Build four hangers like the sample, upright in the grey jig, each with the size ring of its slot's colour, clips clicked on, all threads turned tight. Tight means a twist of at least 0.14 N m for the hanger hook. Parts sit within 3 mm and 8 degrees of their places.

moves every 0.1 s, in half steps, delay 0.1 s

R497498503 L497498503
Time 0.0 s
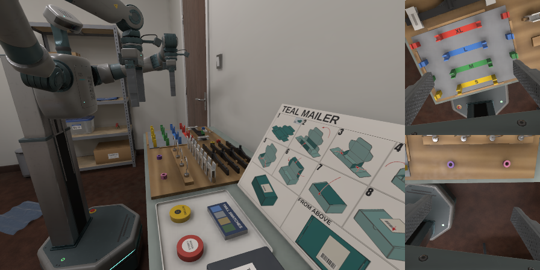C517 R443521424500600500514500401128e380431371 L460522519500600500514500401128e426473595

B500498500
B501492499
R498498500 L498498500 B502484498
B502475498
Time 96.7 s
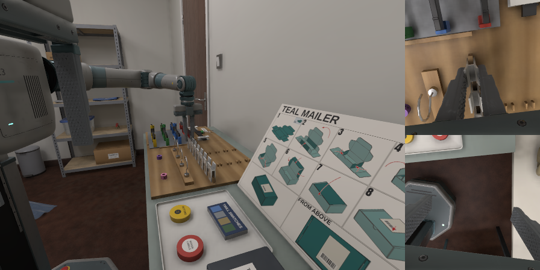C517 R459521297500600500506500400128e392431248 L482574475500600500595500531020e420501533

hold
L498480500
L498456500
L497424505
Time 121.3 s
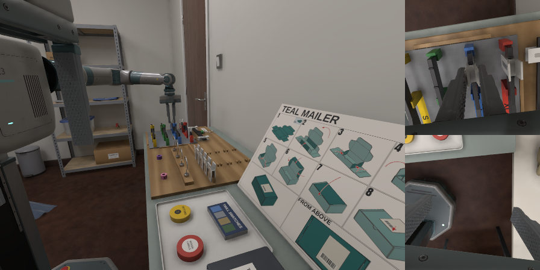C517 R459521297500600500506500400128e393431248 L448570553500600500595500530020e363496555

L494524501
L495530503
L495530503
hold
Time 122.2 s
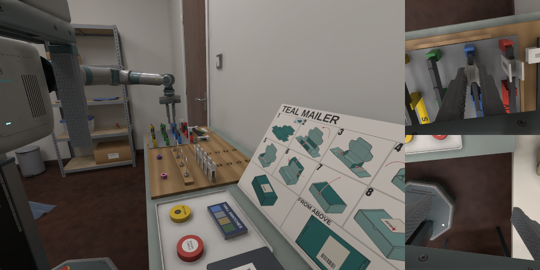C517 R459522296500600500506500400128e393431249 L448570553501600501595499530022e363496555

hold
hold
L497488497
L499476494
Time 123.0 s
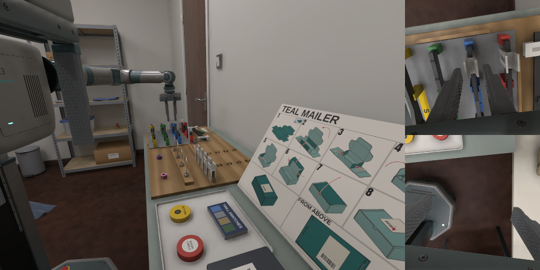C517 R459521297500600500506500400128e393431248 L449565550500600500595500530034e364495555

L542468386
L548484376
L549496372
L547502372
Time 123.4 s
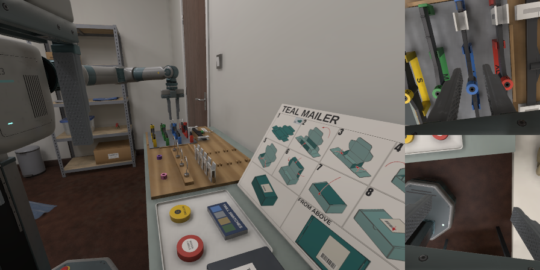C517 R459521297500600500506500400128e393431248 L457560532500600500595500530034e373494554

L546504370
L546504370
L548504370e601498465
L549504372e602498460
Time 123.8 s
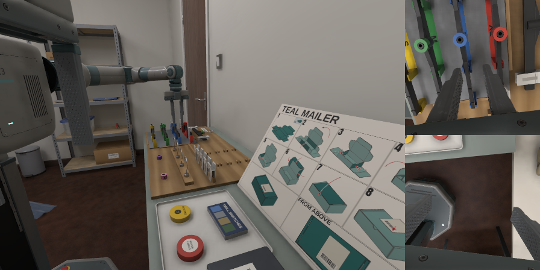C517 R459521297500600500506500400128e393431248 L465561511500600500595500530034e387494550

L549502372e602498454
L547504372e603502448
L547502372e605502439
L547504372e604502433
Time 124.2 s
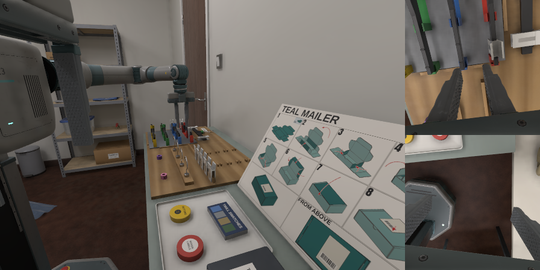C517 R459521297500600500506500400128e393431248 L474561489500600500595500530034e404494543

L549504372e601502430
L549504372
L547504372
L545504375
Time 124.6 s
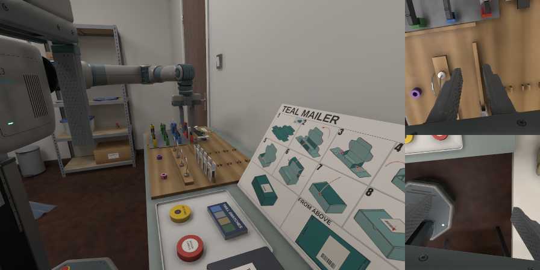C517 R459521297500600500506500400128e393431248 L482562468500600500595500530034e421494531

L543504381
L538502397
L532502415
L525500437
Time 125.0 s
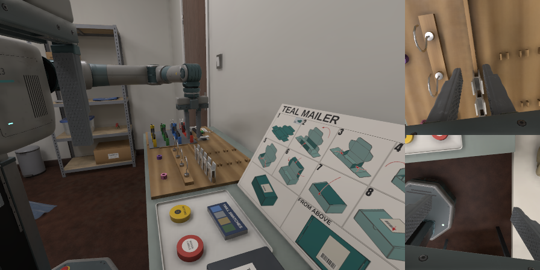C517 R459521296500600500506500400128e392431248 L489563449499600500595500530034e436495517

L516500455
L509500475
hold
L500498498
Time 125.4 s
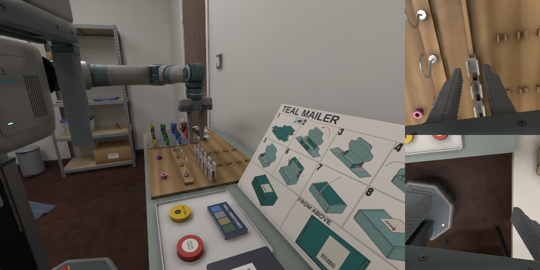C517 R459521296500600500506500400128e392431248 L492564441500600500595500530034e441496510

hold
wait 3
L497500505
hold
hold
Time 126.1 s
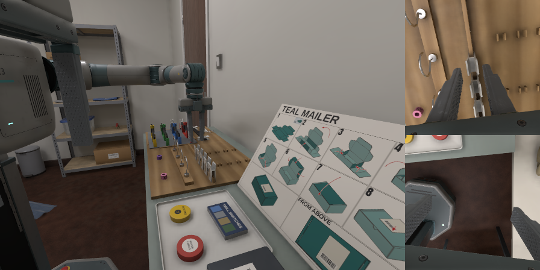C517 R459521296500600500506500400128e392431248 L493563441500600500595500530034e442496509

hold
hold
L498518500
L498538502
L498550502
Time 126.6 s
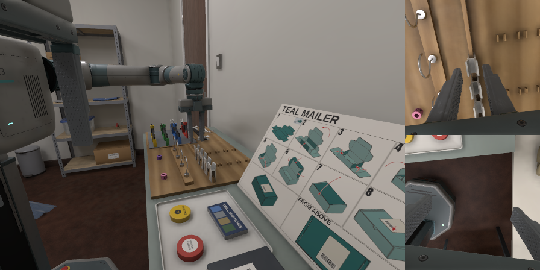C517 R459521296500600500506500400128e392431248 L492565441500600500595500530034e441496510

L498548502e500522498
L498536500e503514495
L496526501
hold
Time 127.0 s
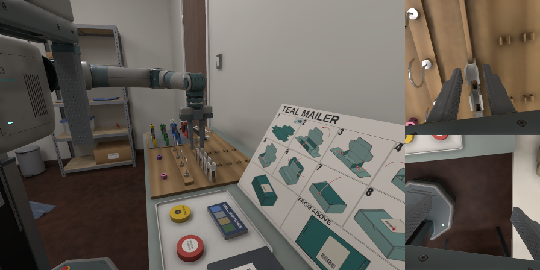C517 R459521297500600500506500400128e393430248 L493573442500600500595500530034e441500509

L498502500
hold
L498500502500500500467
hold
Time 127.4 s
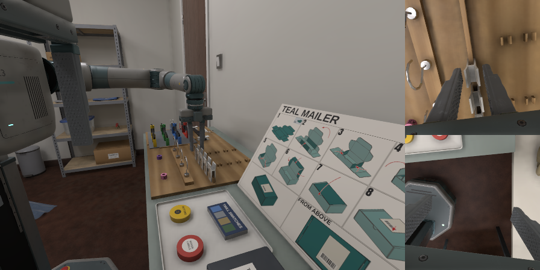C517 R459521296500600500506500400128e392431248 L492574441500600500595500530034e441500509

hold
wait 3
L496480501
L496460501
L496428501
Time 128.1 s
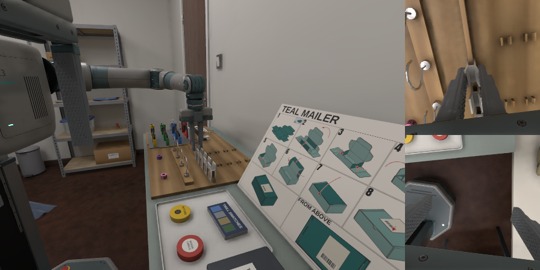C517 R459521296500600500506500400128e392431248 L492574442500600500595500530020e441500510

L494408508
L483406535
L468420565
L454452595
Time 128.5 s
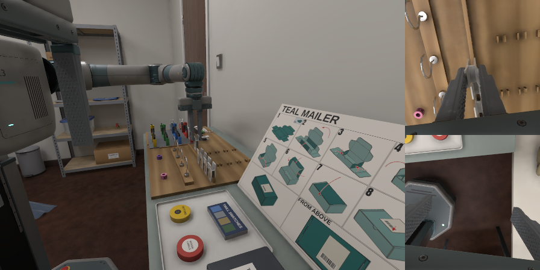C517 R459521296500600500506500400128e392431248 L492561443500600500595500530020e440494511

L446476613
L441496620e417498587
L440502623
L441504620
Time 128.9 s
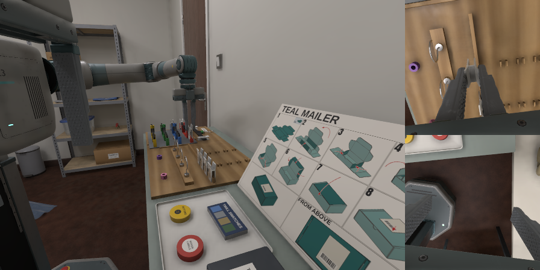C517 R459521297500600500506500400128e392431248 L484555460501600500595500530020e429491525

L441506620
L442504616
L445502611
L451502598
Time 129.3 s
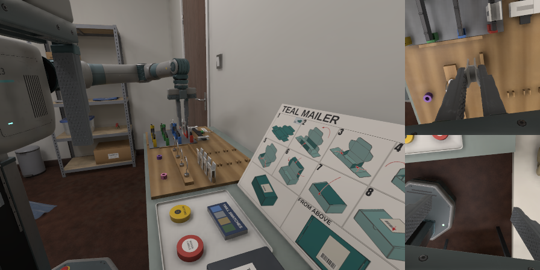C517 R459521297500600500506500400128e393431248 L474556480500600500595500530020e412492538

L459502581
L471500560
L479500542
L487500524
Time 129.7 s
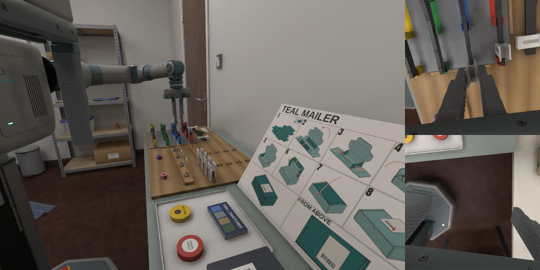C517 R459521297500600500506500400128e393431248 L467556495500600500595500530020e399493546

hold
L497498503
hold
hold
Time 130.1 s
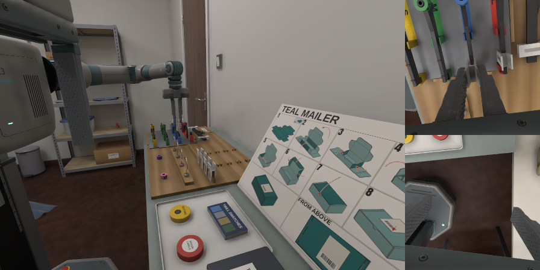C517 R459521297500600500506500400128e393431248 L466556498500600500595500530020e396493547

hold
hold
L499498496
hold
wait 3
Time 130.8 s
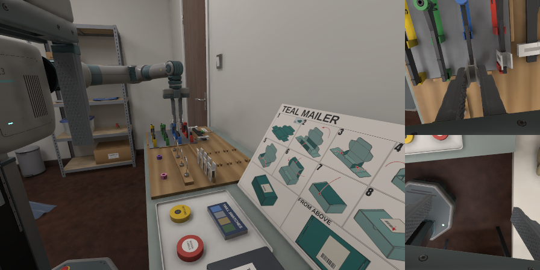C517 R459521297500600500506500400128e393431248 L466556497500600500595500530020e397493547

L496504499
L496512499
L496520499e500502502
L498526498e502504502
L498532498e502506500
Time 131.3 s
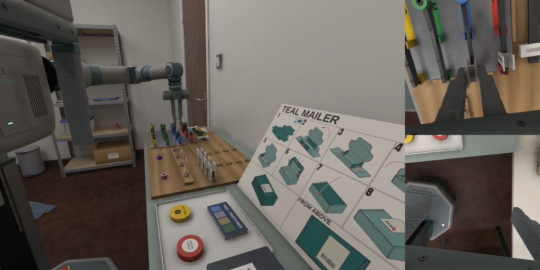C517 R459521297500600500506500400128e393431248 L466559497500600500595500530020e397494547

L498540498
L498542498
L498540500
L498534500
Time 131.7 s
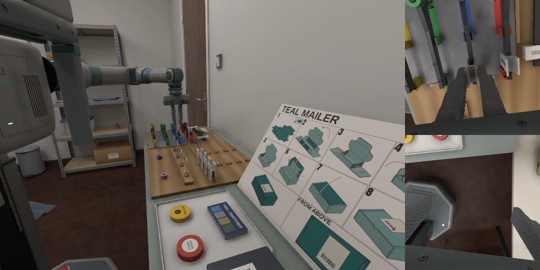C517 R459521297500600500506500400128e393431248 L466565497500600500595500530020e397495547

L498526500
L498522500
L497520503
L497524503
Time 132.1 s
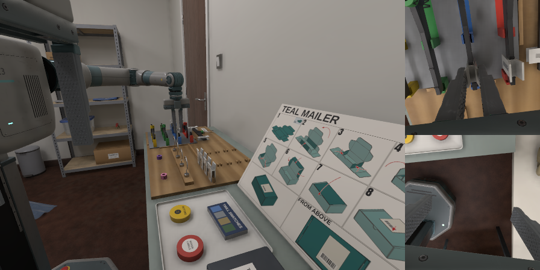C517 R459521297500600500506500400128e393431248 L466570497500600500595500530020e397497547

L495530503
hold
L495530505
hold
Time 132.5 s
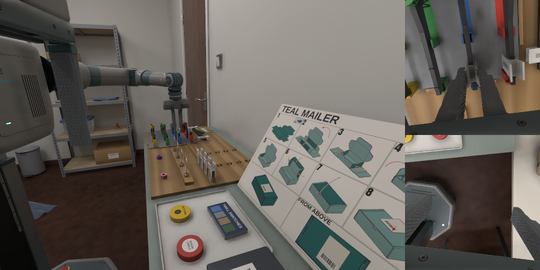C517 R459521296500600500506500400128e393431248 L466570497501600500595499530020e396497547

hold
L497516503
L498504500500500502514
L498502500
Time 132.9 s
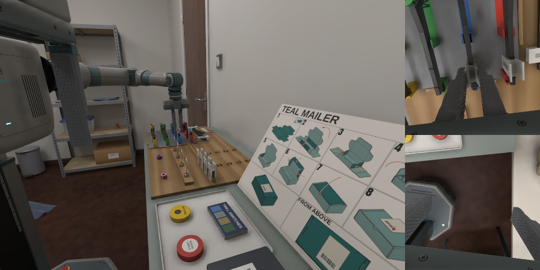C517 R459522296500600500506500400128e393431249 L466570497501600500595499530020e396498547

hold
hold
L497492495
L505494478
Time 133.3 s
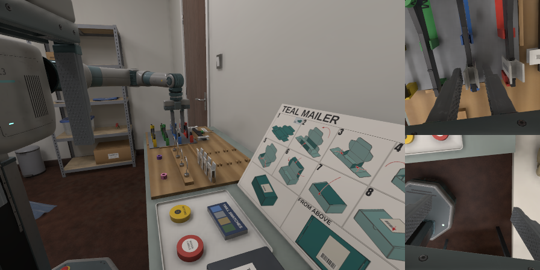C517 R459521297500600500506500400128e393431248 L466571497500600500595500530034e397498547

L517494459
L531492429
L540488407e586494454
L550486386
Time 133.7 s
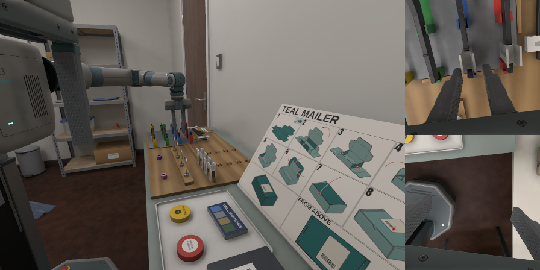C517 R459521297500600500506500400128e393431248 L469570490500600500595500530034e402498544

L553484375
L556484370
L556484368
L556486368
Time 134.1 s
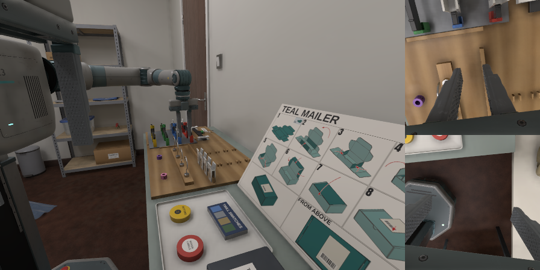C517 R459521297500600500506500400128e392431248 L478567469500600501595500530034e419497533

L554486369
L555486373e591492397
L552486377
L547486391
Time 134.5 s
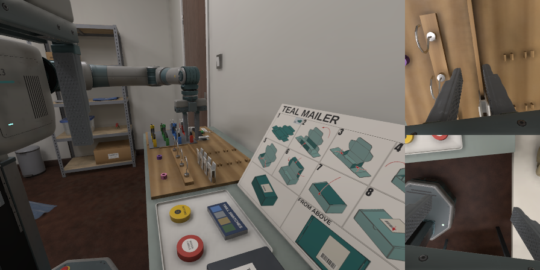C517 R459521297500600500506500400128e392431248 L488565448500600501595500530034e435497517

L538490407
L529492432
L520494452
L511494475
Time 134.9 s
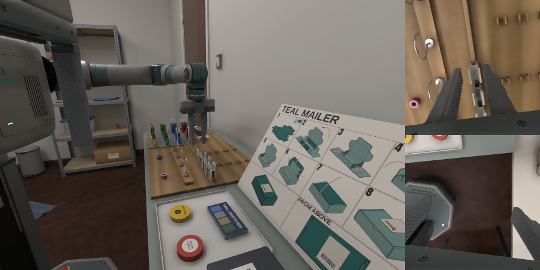C517 R459521296500600500506500400128e392431248 L495564432499600501595500530034e446496503

L504496489
hold
hold
hold
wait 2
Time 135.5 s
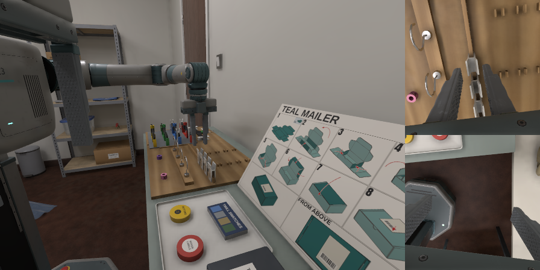C517 R459521296500600500506500400128e392431248 L496564430500600501595500530034e448495500

L497498505
hold
hold
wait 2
L498520502
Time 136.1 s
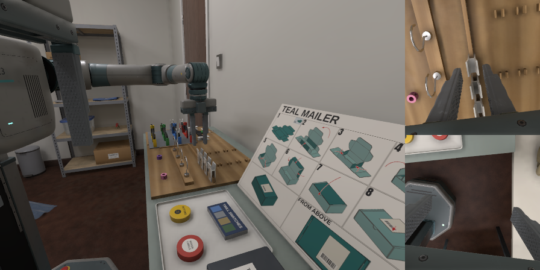C517 R459521296500600500506500400128e392431248 L496564430500600500595500530034e447495500

L498540502
L498552502
L498548500
L498536500
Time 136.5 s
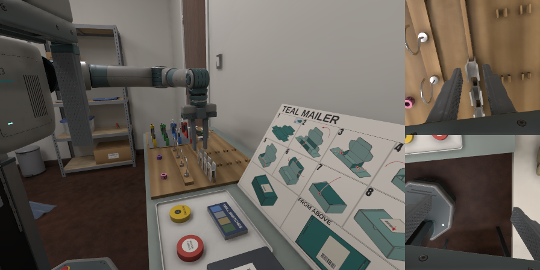C517 R459521296500600500506500400128e392431248 L496570430500600501595500530034e447498500

L496524501
L497512503
L498504502
hold
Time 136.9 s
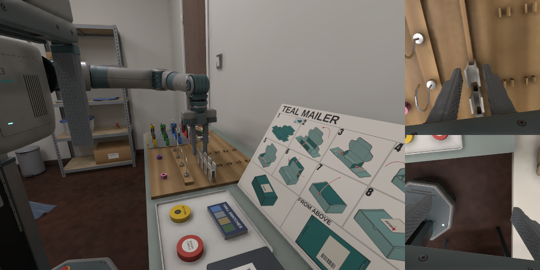C517 R459521296500600500506500400128e392431248 L496574430500600501595500530034e447501500

hold
L498498500500498498467
hold
hold
L498498502498500500500
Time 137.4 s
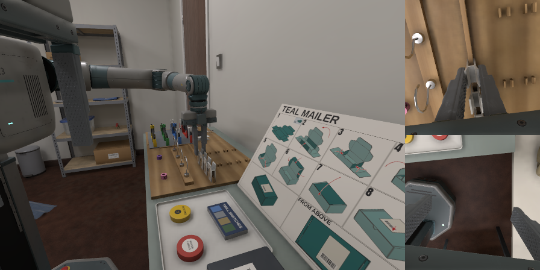C517 R459521296500600500506500400128e392431248 L496574430501600500595499531020e447501500

hold
hold
L498498500500500500500
hold
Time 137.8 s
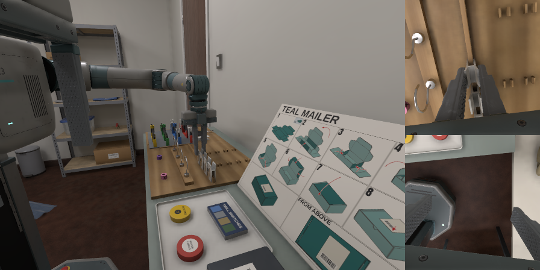C517 R459521296500600500506500400128e392431248 L496574430500600500595500531020e447501500

hold
hold
L497478503
L497456503
